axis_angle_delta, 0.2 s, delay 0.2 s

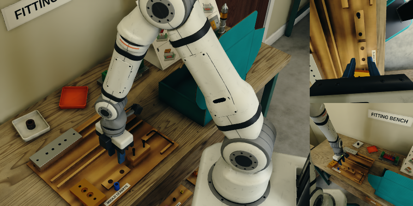R 422 -51 959, 1 -1 -100, -87 49 -1, 32. Base. Camera 137 646 1913, 17 -69 -70, -97 -23 0

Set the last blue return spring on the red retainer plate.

position: -1.1 5.2 -0.5; rotation: 0.95 0.18 0.24 0.4
base: 0.0 0.0 0.0
